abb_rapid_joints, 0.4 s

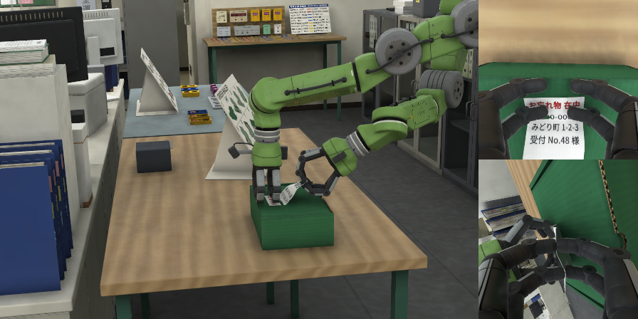R joints -47 3 17 69 106 78 61, 558 54 118, 80 -19 -56, -49 31 -81, 0, tips 18 -7 130, 18 4 131, -18 14 130, -18 1 128. L joints -14 44 15 19 153 89 -102, 642 55 76, 5 -1 -100, -1 -100 1, 24, tips 19 20 131, 18 -20 131, -18 -20 130, -18 19 130. Torso joints 822. Base. Camera 834 1628 605, -8 -96 -26, -100 9 -4
T_ROB_R: MoveAbsJ [-47.4,3.5,17.1,69.4,105.6,78.3,61.1], vmax, fine, tool0;
T_ROB_R: g_MoveTo 0.0;
T_ROB_R: Set_thumb [18.4,-7.3,130.2];
T_ROB_R: Set_index [18.4,4.5,130.6];
T_ROB_R: Set_middle [-18.4,14.0,129.9];
T_ROB_R: Set_ring [-18.4,1.3,128.0];
T_ROB_L: MoveAbsJ [-14.4,43.7,14.6,19.3,153.4,89.3,-102.1], vmax, fine, tool0;
T_ROB_L: g_MoveTo 24.2;
T_ROB_L: Set_thumb [18.6,20.0,130.6];
T_ROB_L: Set_index [18.4,-20.2,131.1];
T_ROB_L: Set_middle [-18.4,-19.7,130.5];
T_ROB_L: Set_ring [-18.4,19.1,129.9];
Set_torso [821.9];
Set_base [0.0,0.0,0.0];

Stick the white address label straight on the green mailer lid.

T_ROB_R: MoveAbsJ [-47.3,3.7,17.4,69.4,105.7,78.7,60.2], vmax, fine, tool0;
T_ROB_R: Set_thumb [18.4,-8.3,130.2];
T_ROB_R: Set_index [18.4,6.0,130.7];
T_ROB_R: Set_middle [-18.4,15.6,130.1];
T_ROB_R: Set_ring [-18.4,-0.4,128.1];
T_ROB_L: MoveAbsJ [-14.4,44.1,13.0,19.2,153.9,87.5,-101.3], vmax, fine, tool0;
T_ROB_L: g_MoveTo 24.6;
T_ROB_L: Set_thumb [18.8,20.5,131.5];
T_ROB_L: Set_index [18.4,-20.3,130.6];
T_ROB_L: Set_middle [-18.4,-20.8,133.4];
T_ROB_L: Set_ring [-18.4,25.1,135.9];
Set_base [0.1,-0.2,0.0];
